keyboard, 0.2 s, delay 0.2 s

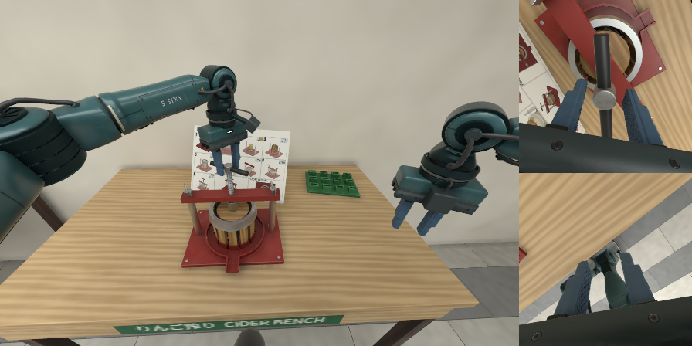R 310 305 261, 1 100 0, 91 -1 -41, 34. L -84 271 430, 1 100 -1, -70 0 -71, 41. Base. Head -2 34. Camera 554, 0 56 83, 100 0 0

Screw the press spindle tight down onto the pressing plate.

L> r16 s2 z2
